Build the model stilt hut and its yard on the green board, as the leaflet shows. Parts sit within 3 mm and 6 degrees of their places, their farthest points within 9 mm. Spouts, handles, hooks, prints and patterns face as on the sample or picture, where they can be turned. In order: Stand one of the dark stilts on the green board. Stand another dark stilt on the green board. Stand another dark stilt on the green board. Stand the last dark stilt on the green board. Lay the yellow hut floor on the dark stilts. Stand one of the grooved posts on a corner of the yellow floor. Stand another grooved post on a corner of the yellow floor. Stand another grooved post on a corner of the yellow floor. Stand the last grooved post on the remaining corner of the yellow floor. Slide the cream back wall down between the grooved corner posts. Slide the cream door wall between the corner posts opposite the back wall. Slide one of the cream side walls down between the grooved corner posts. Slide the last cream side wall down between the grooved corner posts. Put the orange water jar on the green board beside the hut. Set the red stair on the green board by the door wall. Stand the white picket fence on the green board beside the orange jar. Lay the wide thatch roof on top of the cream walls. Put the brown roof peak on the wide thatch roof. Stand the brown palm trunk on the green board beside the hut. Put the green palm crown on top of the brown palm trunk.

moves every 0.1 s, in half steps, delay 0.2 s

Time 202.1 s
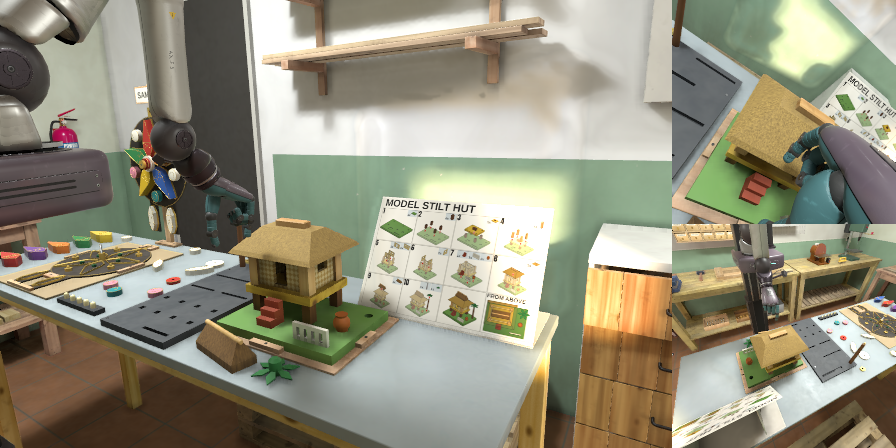C513 R441558480501600501566499576045t515506624i515587625m506544574r490540566l479539559e433423464

R460626466500510502500
R471628476500508502500
R482612485500508500500
R491588491500506500500
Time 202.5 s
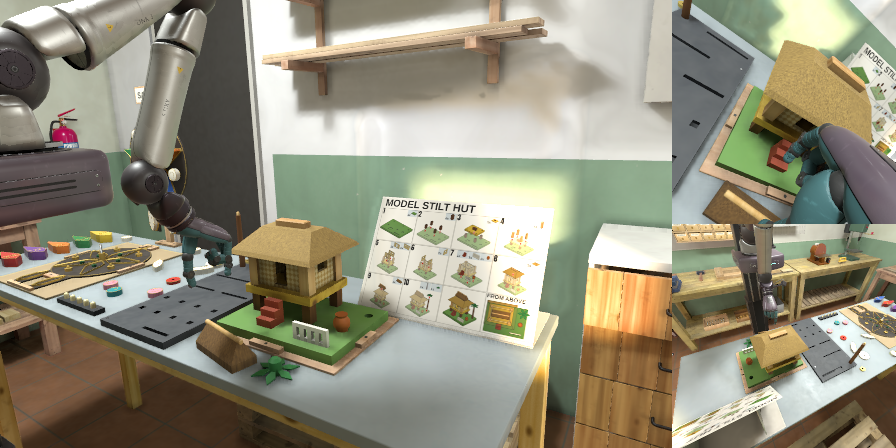C513 R433575473500600500569500572045t515506624i515587625m506544574r490540566l479539559e439443475

R497552495
R500526498
hold
hold
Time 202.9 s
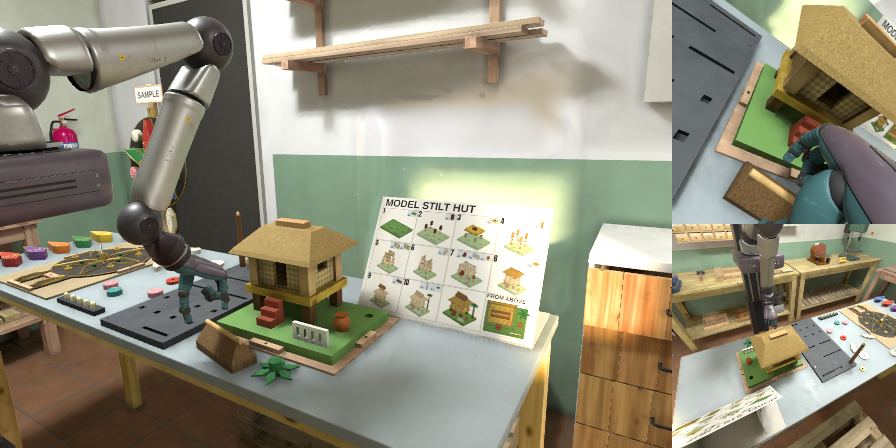C513 R431591471500600500572500569045t515506624i515587625m506544574r490540566l479539559e442464480

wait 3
Ri500501500m500500501
Rt500496501i501506501m499501512r500499505l500500501
Rt500489500i503512500m498512532r499501524l501498514
Rt500485499i505512500m498541546r497527550l499510538
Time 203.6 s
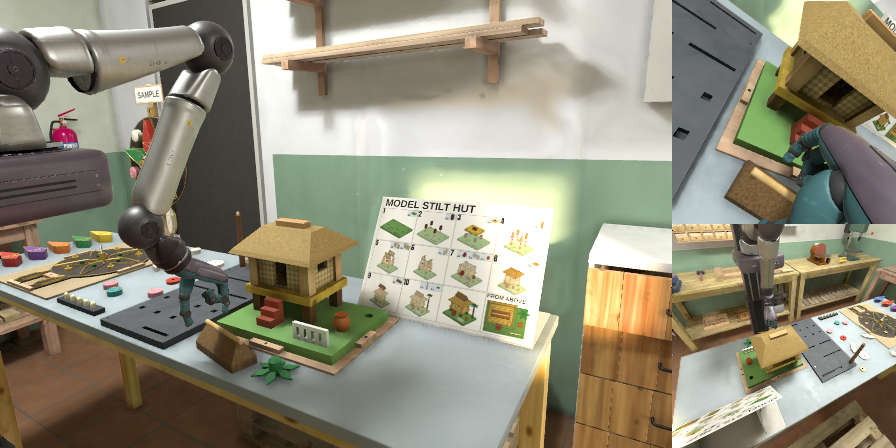C513 R431592471500600500572500569045t515506624i515587625m506543574r490540566l479539559e442464480

Rt500487498i505511498m499554537r497557549l494542546
Ri503507499m500544517r499557529l492564527
Rm500526502r500537506
Rm500512500r500517498l499527493
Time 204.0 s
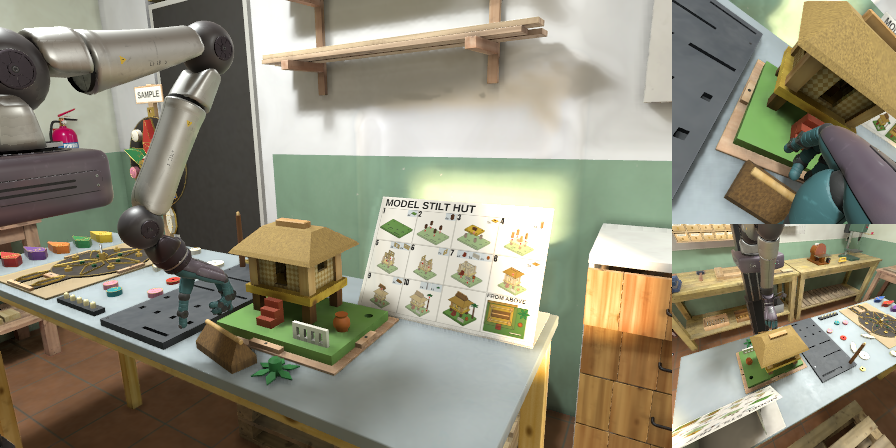C513 R431592471500600500572500569084t515492624i520602625m504579623r488564617l477549599e442464480

Rt500499500m500507500r500510498l500509496
Rl500505498
hold
R500502498t500509502i500494502m500495500r500495500l500497502
